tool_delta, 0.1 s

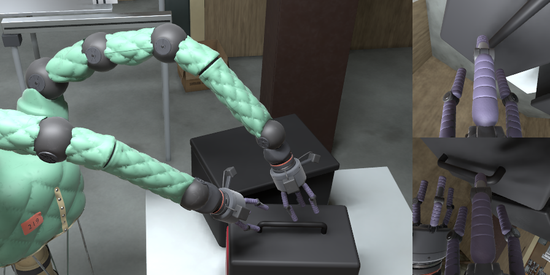R 131 1077 1025, 68 66 33, -65 75 -16, 56. L 263 1069 1040, 42 88 -23, -77 48 42, 56. Camera 2167, 0 62 79, 100 0 0

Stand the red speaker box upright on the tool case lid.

R500501510 L500500510
